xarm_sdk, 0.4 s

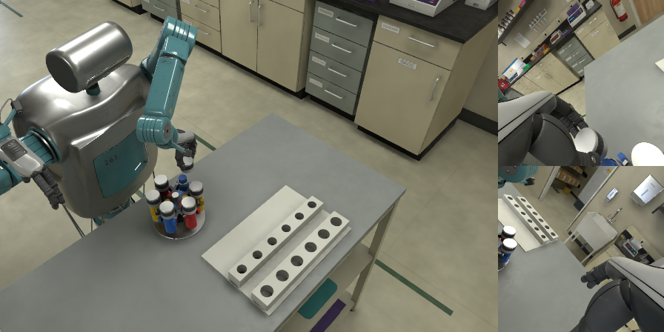R 299 -314 322, 0 0 -100, 100 -1 0, 96, tips 15 -12 123, 21 106 124, 4 106 125. L 396 49 179, -1 0 -100, 26 -97 -1, 32, tips 15 -22 124, 21 -70 125, 4 -69 125. Base. Camera 1035 -568 1016, -40 59 -70, 83 56 1
right.set_servo_cartesian([299.5, -314.0, 321.8, 179.9, 0.2, 89.4])
right.set_gripper_position(850)
right.move_thumb(15.0, -12.1, 123.1)
right.move_index(21.2, 105.7, 124.2)
right.move_middle(4.0, 106.3, 125.3)
left.set_servo_cartesian([395.7, 49.4, 178.5, -179.7, 0.4, 15.1])
left.set_gripper_position(284)
left.move_thumb(15.5, -22.2, 124.1)
left.move_index(21.2, -69.8, 125.3)
left.move_middle(3.9, -68.9, 124.9)
base.move(0.0, 0.0, 0.0)

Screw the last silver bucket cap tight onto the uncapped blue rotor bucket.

right.set_servo_cartesian([299.4, -313.6, 321.8, 179.9, 0.2, 89.4])
right.move_thumb(15.0, -12.0, 123.1)
right.move_index(21.2, 105.6, 124.3)
left.set_servo_cartesian([394.0, 23.5, 170.9, -180.1, 0.2, 16.1])
left.set_gripper_position(154)
left.move_thumb(16.4, -36.3, 121.0)
left.move_index(20.1, -60.8, 123.3)
left.move_middle(4.3, -63.9, 123.9)
